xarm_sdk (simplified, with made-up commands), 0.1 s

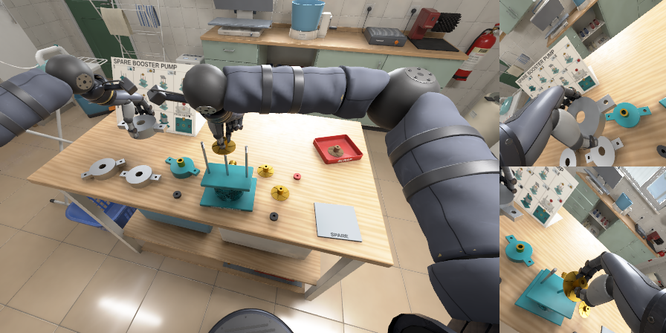R 539 17 243, 0 0 -100, 97 -23 0, 12, tips 14 33 124, 24 60 126, 5 59 125, -10 43 56, -22 42 50. L 668 266 222, 0 0 -100, -97 24 0, 81, tips 15 -1 124, 21 -96 125, 4 -98 125, -13 -94 122, -28 -93 107. Base. Head -6 48. Camera 130 -9 586, 67 -7 -74, -11 -99 0
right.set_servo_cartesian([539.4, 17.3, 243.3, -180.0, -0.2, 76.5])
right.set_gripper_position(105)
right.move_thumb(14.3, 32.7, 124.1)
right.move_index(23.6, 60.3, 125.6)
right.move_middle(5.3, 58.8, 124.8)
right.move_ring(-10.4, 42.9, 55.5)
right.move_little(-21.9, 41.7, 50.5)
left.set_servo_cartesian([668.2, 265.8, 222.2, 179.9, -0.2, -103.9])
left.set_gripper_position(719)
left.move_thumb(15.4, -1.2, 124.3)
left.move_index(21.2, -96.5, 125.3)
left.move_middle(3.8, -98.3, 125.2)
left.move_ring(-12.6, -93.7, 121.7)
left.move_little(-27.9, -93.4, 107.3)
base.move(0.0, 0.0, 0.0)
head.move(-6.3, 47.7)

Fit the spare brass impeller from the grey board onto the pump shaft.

right.set_servo_cartesian([538.4, 16.6, 235.6, -181.4, -0.4, 76.0])
right.set_gripper_position(2)
right.move_thumb(16.4, 52.0, 117.3)
right.move_index(21.5, 49.1, 121.6)
right.move_middle(5.3, 49.2, 120.1)
right.move_ring(-10.7, 43.2, 55.2)
right.move_little(-21.5, 41.7, 50.5)
left.set_servo_cartesian([667.7, 266.0, 223.3, 180.0, -0.2, -103.9])
left.set_gripper_position(589)
left.move_thumb(16.2, -34.2, 121.3)
left.move_index(19.1, -75.6, 126.3)
left.move_middle(3.9, -88.2, 125.2)
left.move_ring(-11.6, -88.6, 121.9)
base.move(0.1, 0.0, 0.0)
